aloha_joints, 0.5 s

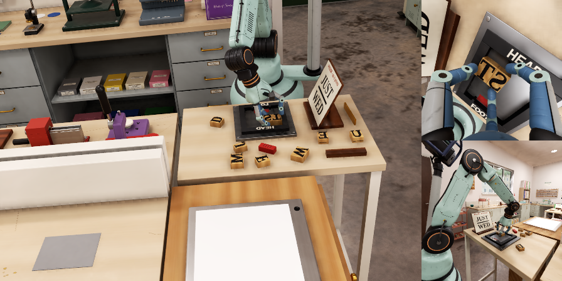R joints 3 8 114 27 57 57, 377 74 39, -9 38 -92, 20 -90 -39, 58, tips 0 -37 147, 32 18 146, -33 19 147. Torso joints 172. Base. Camera 1793 238 904, -80 -22 -55, -20 97 -10
[0.050, 0.143, 1.988, 0.473, 0.987, 1.002, 0.41, 0.000, -0.037, 0.147, 0.032, 0.018, 0.146, -0.033, 0.019, 0.147, 0.172, 0.000, 0.000, 0.000]

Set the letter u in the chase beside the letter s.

[-0.054, 0.170, 1.828, 0.467, 1.103, 1.200, 0.46, 0.000, -0.041, 0.147, 0.035, 0.021, 0.147, -0.035, 0.020, 0.147, 0.172, 0.000, 0.000, 0.000]
